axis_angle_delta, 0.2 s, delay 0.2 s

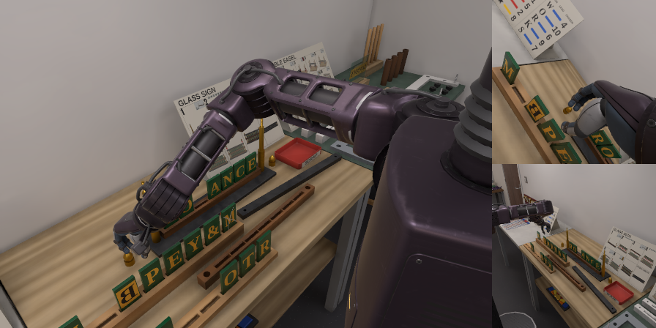R 544 -82 176, 3 -4 -100, 100 -4 3, 28, tips 13 19 104, 20 60 105, 5 60 105, -8 34 55, -18 33 50. Base. Camera 142 265 729, 32 -75 -58, -92 -38 -1

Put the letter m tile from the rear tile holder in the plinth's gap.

position: 3.3 8.8 -1.6; rotation: 0.17 0.10 -0.98 10.3; gripper: 2.8; thumb: 0.0 0.0 0.0; index: 0.0 0.0 0.0; middle: 0.0 0.0 0.0; ring: 0.0 0.0 -0.1; little: 0.0 0.0 -0.1
base: 0.0 0.0 0.0
